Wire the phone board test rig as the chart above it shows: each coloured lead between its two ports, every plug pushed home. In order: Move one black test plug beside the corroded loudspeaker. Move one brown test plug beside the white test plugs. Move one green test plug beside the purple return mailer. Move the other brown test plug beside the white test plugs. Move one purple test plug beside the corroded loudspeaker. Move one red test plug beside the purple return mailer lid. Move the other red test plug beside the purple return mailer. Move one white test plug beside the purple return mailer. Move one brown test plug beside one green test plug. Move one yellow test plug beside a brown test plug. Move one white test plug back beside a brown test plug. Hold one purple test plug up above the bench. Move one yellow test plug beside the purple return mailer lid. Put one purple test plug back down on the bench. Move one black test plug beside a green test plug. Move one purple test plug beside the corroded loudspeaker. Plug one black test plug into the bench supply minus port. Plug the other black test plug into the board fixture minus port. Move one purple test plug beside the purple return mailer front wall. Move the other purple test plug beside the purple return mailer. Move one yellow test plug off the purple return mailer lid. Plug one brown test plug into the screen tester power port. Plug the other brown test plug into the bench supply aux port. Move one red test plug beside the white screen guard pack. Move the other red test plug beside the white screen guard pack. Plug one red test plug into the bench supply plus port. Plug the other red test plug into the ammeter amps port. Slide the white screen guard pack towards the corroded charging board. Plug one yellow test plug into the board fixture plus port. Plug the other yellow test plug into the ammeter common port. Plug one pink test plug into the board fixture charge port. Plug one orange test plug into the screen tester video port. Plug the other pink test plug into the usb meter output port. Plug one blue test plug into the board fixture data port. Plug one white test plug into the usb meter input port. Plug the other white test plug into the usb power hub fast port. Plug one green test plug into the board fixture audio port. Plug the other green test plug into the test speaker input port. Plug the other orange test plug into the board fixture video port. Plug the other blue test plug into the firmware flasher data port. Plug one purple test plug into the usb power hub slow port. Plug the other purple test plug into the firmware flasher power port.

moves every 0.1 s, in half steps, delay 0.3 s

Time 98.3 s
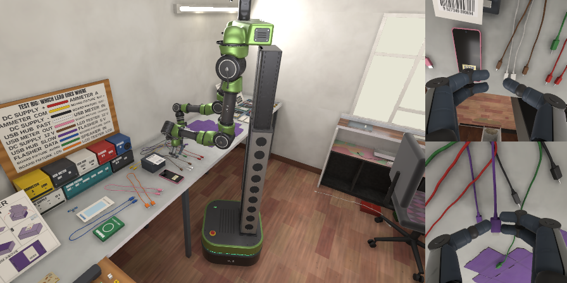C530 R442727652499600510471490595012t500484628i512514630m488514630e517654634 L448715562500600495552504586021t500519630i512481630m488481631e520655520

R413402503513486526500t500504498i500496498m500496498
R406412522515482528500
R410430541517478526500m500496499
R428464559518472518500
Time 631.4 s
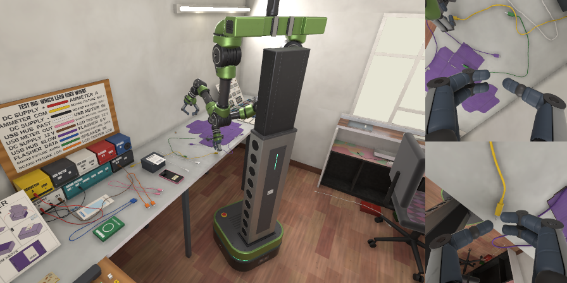C530 R515733612505600506469496595014t500485627i512516629m488516629e585643616 L463675640500600500400500494020t500519629i512482631m488482631e517650569

hold
hold
hold
hold
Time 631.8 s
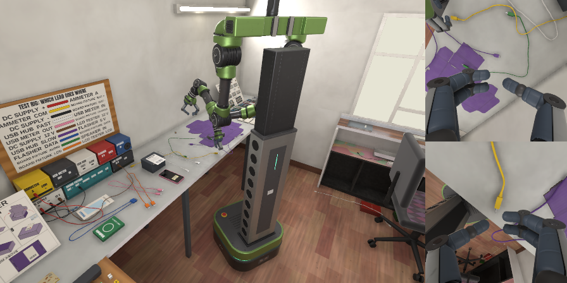C530 R516731612505600506469496595020t500481629i512518630m488518630e588645616 L463675640500600500400500494020t500519629i512482631m488482631e517649569

hold
R498506500500508500500
R492512501500518500500
R484522502500534500500
R477530503500546500500
R477536505500548500500
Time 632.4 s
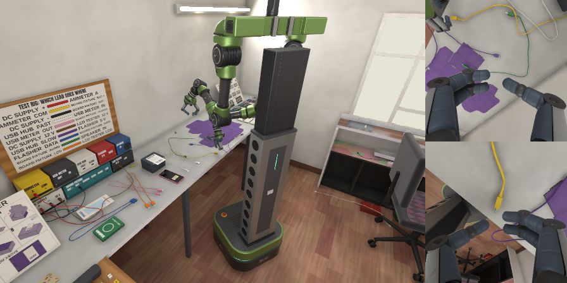C530 R516731612505600506469496595020t500481629i512518630m488518630e588645616 L463675640500600500400500494020t500519629i512482631m488482631e517649569

R479540503500544502500
R488540502500530502500
R496540501
R500536500
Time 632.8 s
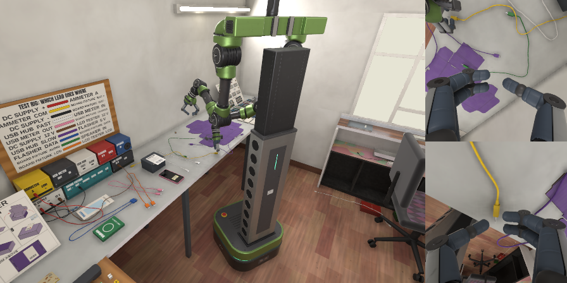C530 R513735613507600505487496599020t500481629i512518630m488518630e585643617 L463675640500600500400500494020t500519629i512482631m488482631e517649569

R500530500
R502520498
R504514501
Rt500497503
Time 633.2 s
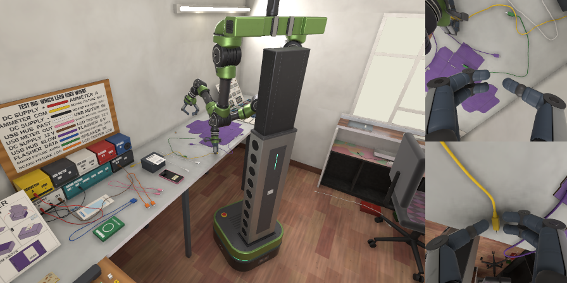C530 R511742613507600504504496600020t500481629i512518630m488518630e581642618 L463675640500600500400500494020t500519629i512482631m488482631e517649569

hold
Rt500496504i500501501
Rt500496505
Rt500501503i500496501m500496500
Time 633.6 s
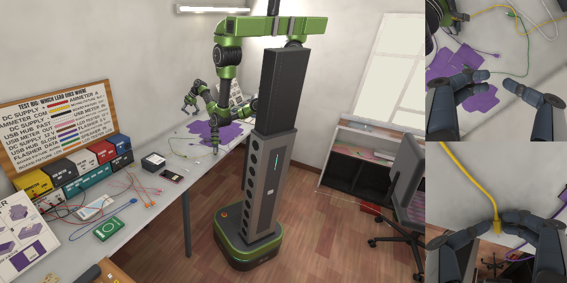C530 R511743613506600503504497600018t500483627i512518630m488518630e580641618 L464675640500600500400500494020t500519629i512482631m488482631e517649569

hold
Rt500502503m500496501
Rt500502503i500496501m500495501
Rt500502502i500496501m500495500
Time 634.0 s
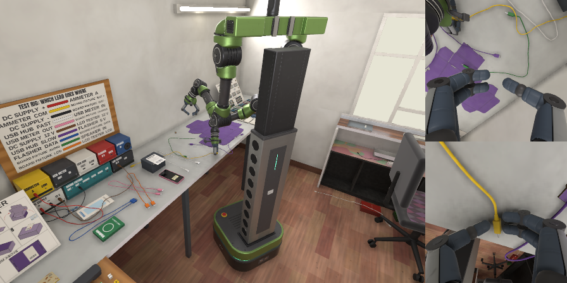C530 R511743613506600503504497600016t500483627i512517630m488516630e580641618 L464675640500600500400500494020t500519629i512482631m488482631e517649569

Rt500502503i500496501m500495500
Rt500497503i500496501m500495500
Rt500498501i500500501m500499499
Rt500501500i500498499m500497498
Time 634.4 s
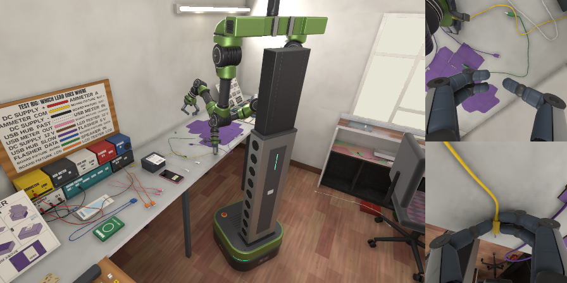C530 R510743613506600503504497600008t500486627i512512630m488511631e580641618 L464675640500600500400500494020t500519629i512482631m488482631e517649569

Rt500505498i500496498m500495496
Rt500506498
Rt500505499
hold
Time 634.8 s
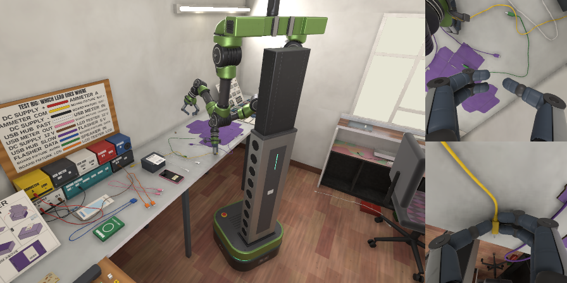C530 R510743613506600503504497600007t500486626i512511629m488510630e580641618 L464675640500600500400500494020t500519629i512482631m488482631e517649569

hold
R506500499 L496500483500494500500
R506490499502500498500 L489502462500486500500
R506480499502498498500 L477504430500474500500
R504472499504494499500 L468506403500464500500
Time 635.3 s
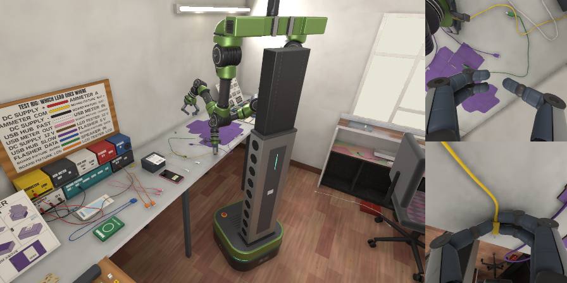C530 R510744613506600503504496600005t500488626i512511629m488509630e580641618 L464675640500600500400500494020t500519629i512482631m488482631e517649569

R496462501508486501500t500505498i500495498m500494497 L461508378500456500500
R487454504511476505500 L455508363500452500500
R472434511515464510500 L452508357500448502500
R460416515519452512500 L450510354500446502500
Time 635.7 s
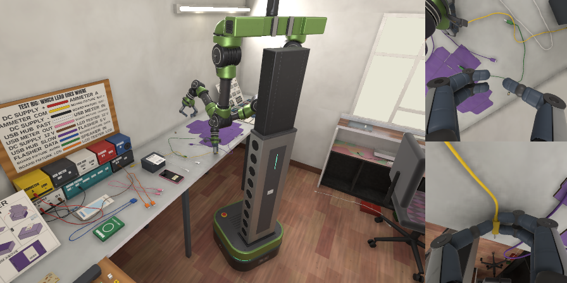C530 R511741613507600505503495600005t500487627i512511630m488510630e582642617 L460676631500600500402500482020t500519629i512482631m488482631e519650565

R447398519524442517500 L450510354498446502500
R439384522528434520500 L450510354498446500500
R436376524529428524500 L450510354498446500500
R436370524529426524500 L450510352498446502500
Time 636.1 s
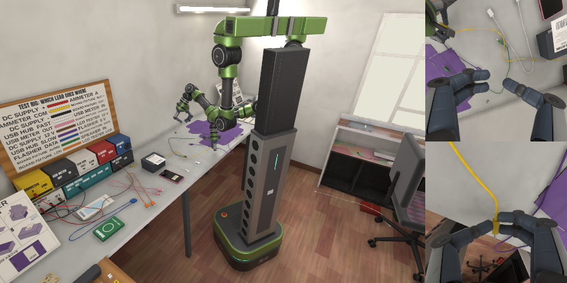C530 R507732615501599513486488598005t500488627i512510630m488510630e584643616 L452678609500600501410501456020t500519629i512482631m488482631e524650558

R438370524527424526500 L451510350498446502500
R438370524525424527500 L451510350498446502500
R436370524523422527500 L448508352498446502500
R432370524520424529500 L448510354498446502500
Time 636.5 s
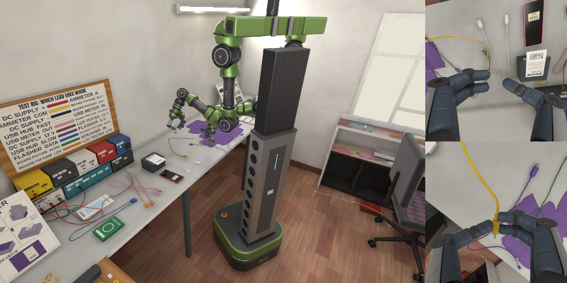C530 R497715618484596523457472586005t500488627i512510630m488510630e584643614 L444679589501600501425501434020t500519629i512482631m488482631e528649557

R425370523521424527500 L451508363498448502500
R419370520521424525500 L458508376498454500500
R407368516525424523500 L467506399498464500500
R399370513528426520500 L475504426498474500500
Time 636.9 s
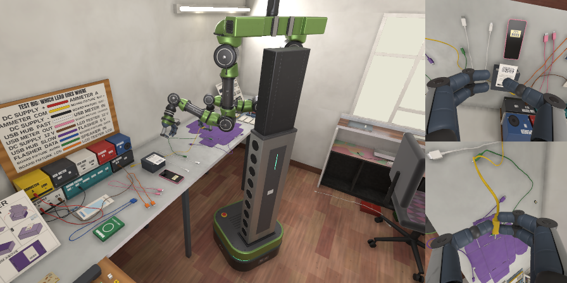C530 R485691623456587522429451552005t500488627i512510630m488509630e583643614 L435681562500600501452501412020t500519629i512482631m488482631e525650561

R390368510534428515500 L486500456498484502500
R386370506539430507500 L495498477
R387368502543432497500
R391366498546434490500
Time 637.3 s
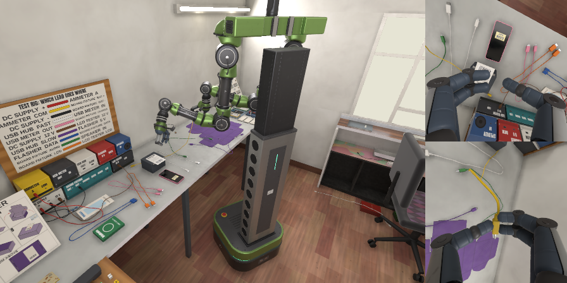C530 R471673626439579511423438517005t500488627i512510630m488509630e574638616 L429682546500600501471501404020t500519629i512482631m488482631e517650561

R400364495549436482500
R410362490549440478500
R423360488550444474500
R433360485547448476500
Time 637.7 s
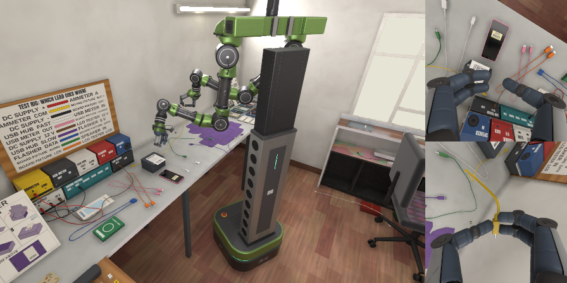C530 R450649627435576502428439468005t500488627i512510630m488509630e555625615 L428683542500600500476500403020t500519629i512482631m488482631e515650561

R435360486547448482500
R431362487546446490500
R425364488544444500500
R421366488541444507500
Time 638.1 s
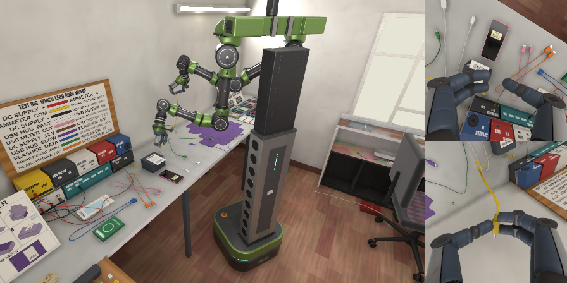C530 R436628625445584503438462432005t500488627i512510630m488509630e538603612 L427683542500600500476500403020t500519629i512482631m488482631e516650561

R423368490538446515500
R428370493534450518500
R442376499528458520500
R455384504522466519500
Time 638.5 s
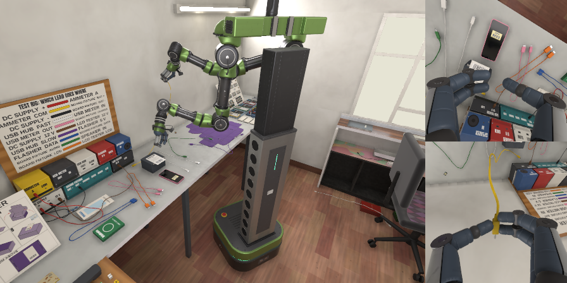C530 R423606624446584508461484409005t500488627i512510630m488509630e529584607 L428683542500600500476500403020t500519629i512482631m488482631e516650561

R472394511514476518500
R490402517508484513500
R509414523505492509500
R524430529502498502500
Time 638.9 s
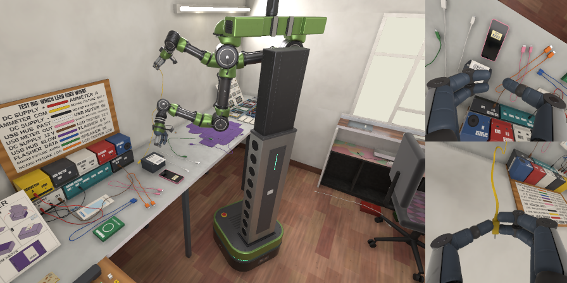C530 R412586623437578507487497401005t500488627i512510630m488509630e526572607 L428683542500600500476500403020t500519629i512482631m488482631e516650561

R540452533501504496500
R552472535499506492500
R562488534499508490500
R562496532498506488500
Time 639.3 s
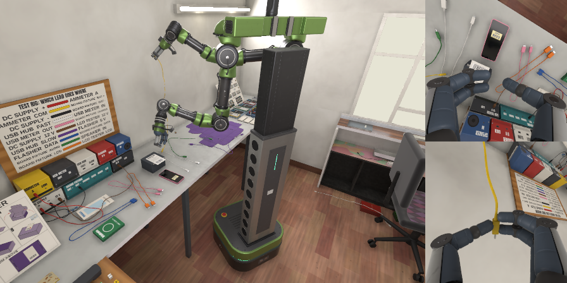C530 R411571627433574505493501400005t500488627i512510630m488509630e526569609 L428683542500600500476500403020t500519629i512482631m488482631e516650561

R548498522
R529498512
R514500502500502498500
hold
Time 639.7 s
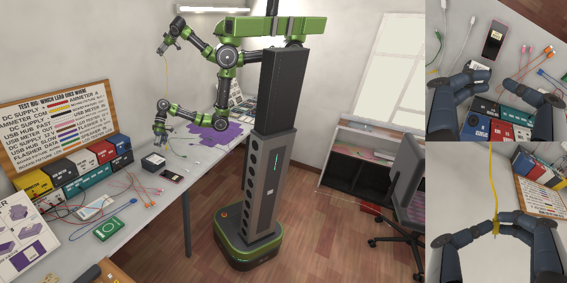C530 R420568632437577507490501401005t500488627i512510630m488509630e526572611 L428683542500600500476500403020t500519629i512482631m488482631e516650561

hold
hold
hold
hold
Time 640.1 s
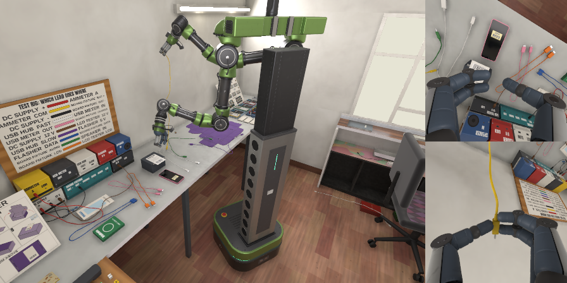C530 R423568634439579507489500401005t500488627i512510630m488509630e526574612 L428683542500600500476500403020t500519629i512482631m488482631e516650561

R508496499 L504498501
L504498501
R508496499 L504498501
hold
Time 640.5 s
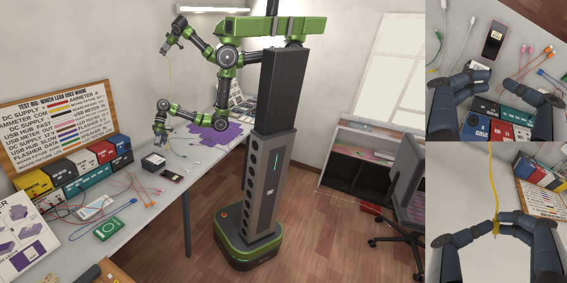C530 R423568634439579507489501401005t500488627i512510630m488509630e526574612 L428683542500600500476500403020t500519629i512482631m488482631e516650561

hold
hold
R526500505500502498500
R547500512
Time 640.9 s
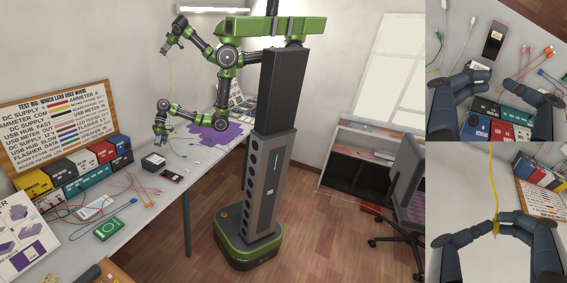C530 R423568634439579507489501401005t500488627i512510630m488509630e526574612 L428683542500600500476500403020t500519629i512482631m488482631e516650561

R564504516498504500500
R573506515500504502500
R575506514499506504500
R575506512501504506500
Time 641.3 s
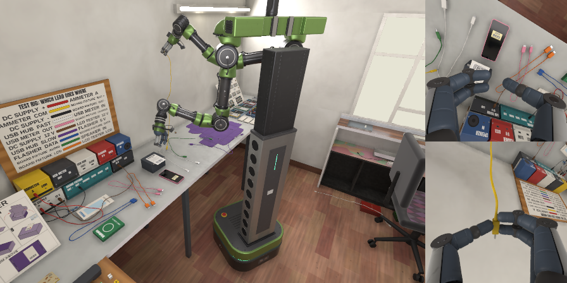C530 R426568635439579508488501401005t500488627i512510630m488509630e527576612 L428683542500600500476500403020t500519629i512482631m488482631e516650561

R575508512501504510500
R575508512502504512500
R577510510502504512500
R579512510502504512500
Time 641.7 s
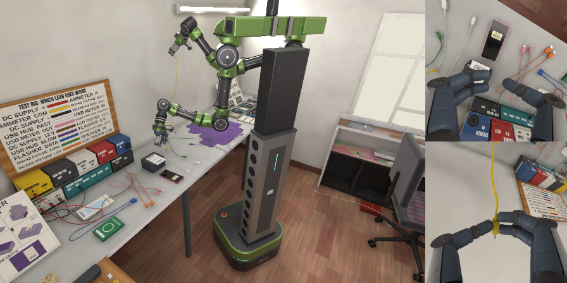C530 R437569637438578509486500401005t500488627i512510630m488509630e530587613 L428683542500600500476500403020t500519629i512482631m488482631e516650561

R579514510502504512500
R581516512502504512500
R581520512502506512500
R581522512502506512500
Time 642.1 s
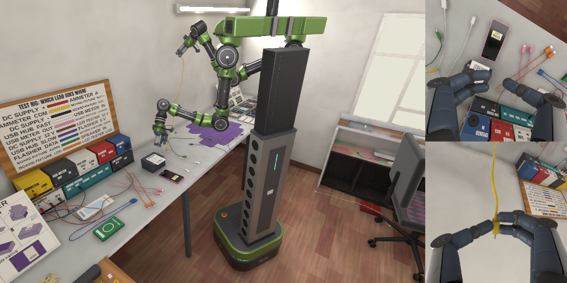C530 R447570639433573511484500401005t500488627i512510630m488509630e535599614 L428683542500600500476500403020t500519629i512482631m488482631e516650561

R581526512502506512500
R581528512502506512500
R583530513504506513500
R583530515502506512500
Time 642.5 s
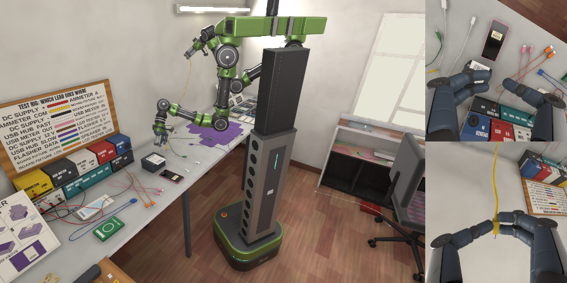C530 R461574642427567514481500402005t500488627i512510630m488509630e542610615 L428683542500600500476500403020t500519629i512482631m488482631e516650561

R581534516503506510500
R580538518503508510500
R578548520501508506500
R574560524500508502500
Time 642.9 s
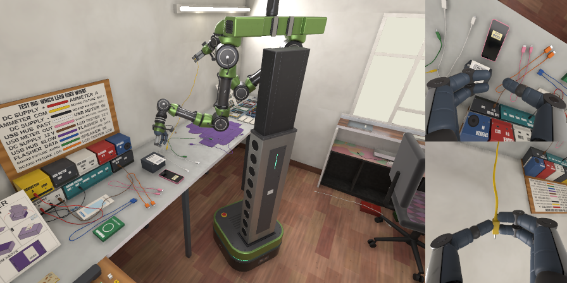C530 R474578644423561518478500402005t500488627i512510630m488509630e551621615 L428683542500600500476500403020t500519629i512482631m488482631e516650561

R567574527499510496500
R562588532497510492500
R556600535498512486500
R550610537496512481500
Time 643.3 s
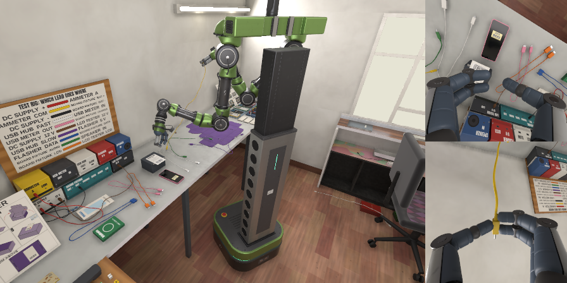C530 R486586647421558521474500403005t500488627i512510630m488509630e563631616 L428683542500600500476500403020t500519629i512482631m488482631e516650561

R544616536495512479500
R540618537491512477500
R538620537489512474500
R537622539489514474500
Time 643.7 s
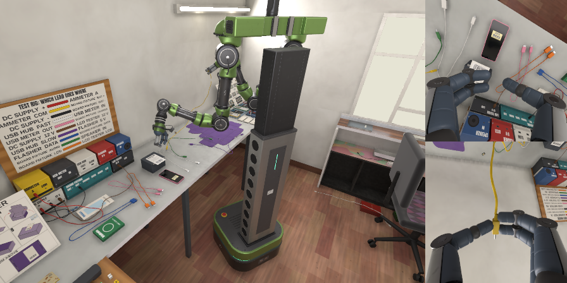C530 R495601653426563525468500405005t500488627i512510630m488509630e576639617 L428683542500600500476500403020t500519629i512482631m488482631e515650561

R537626539487514472500
R535626539488516470500
R536630537484516468500
R536632537482516467500
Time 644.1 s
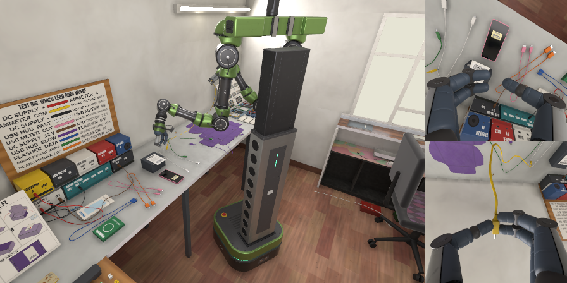C530 R501621660437574526462500408005t500488627i512510630m488509630e586644618 L428683542500600500476500403020t500519629i512482631m488482631e515650561

R536636537480518465500
R536638537480518465500
R538638535478518465500
R538638535478518465500
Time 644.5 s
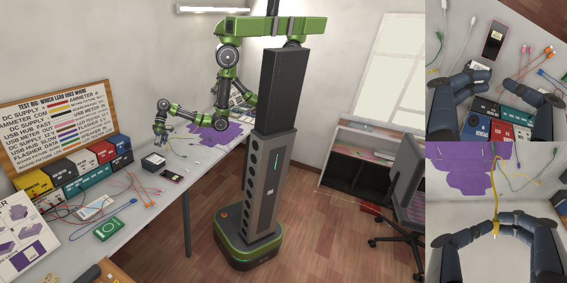C530 R506643666453585524454500411005t500488627i512510630m488509630e592646619 L428683542500600500476500403020t500519629i512482631m488482631e515650561

R540632531478516465500
R539624529480516469500
R533602522483514476500
R524578519486510480500
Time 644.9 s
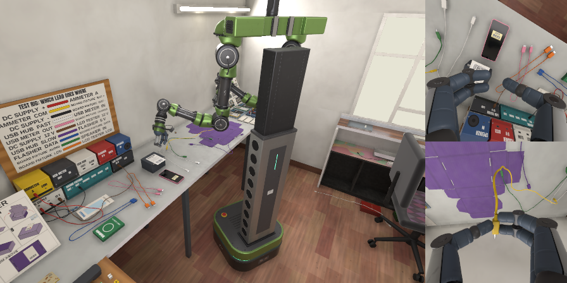C530 R512666672473595517445499416005t500488627i512510630m488509630e593646621 L428683542500600500476500403020t500519629i512482631m488482631e515650561

R515546510491506489500
R509522505
hold
hold
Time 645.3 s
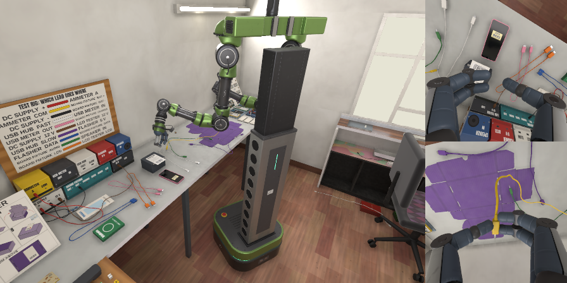C530 R518684676490599508438500421005t500488627i512510630m488509630e591645624 L428683542500600500476500403020t500519629i512482631m488482631e515650561

hold
hold
hold
hold
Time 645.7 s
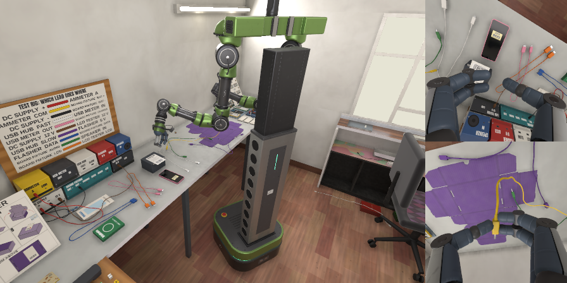C530 R518687677492599506437500422005t500488627i512510630m488509630e590644625 L428683542500600500476500403020t500519629i512482631m488482631e515650561

R500498500
hold
R500500500
hold
R502500498
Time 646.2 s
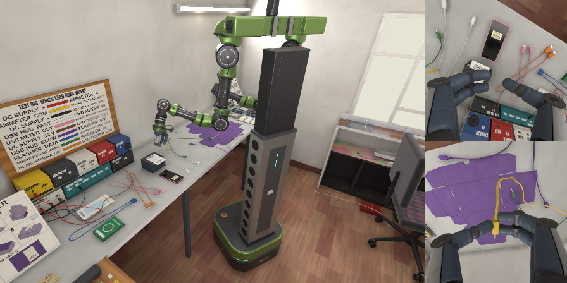C530 R518687677492599506437500422005t500488627i512510630m488509630e590644625 L428683542500600500476500403020t500519629i512482631m488482631e515650561

hold
hold
hold
R491482493502498502500
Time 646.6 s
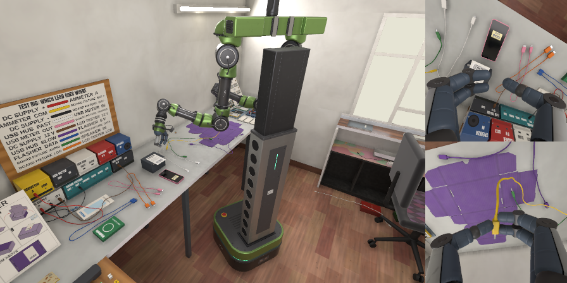C530 R518687677492599506437500422005t500488627i512510630m488509630e590644625 L428683542500600500476500403020t500519629i512482631m488482631e515650561

R477462487503494504500
R457430476507490509500
R442404466510486513500
R427382458512484516500
R419370453512482518500
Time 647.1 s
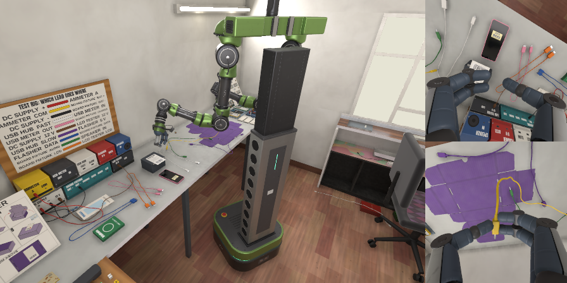C530 R516684676491599507439500421005t500488627i512510630m488509630e589644624 L428683542500600500476500403020t500519629i512482631m488482631e515650561

R415366453512482520500
R413364453511482522500
R413362455511482522500
R413362453511480522500
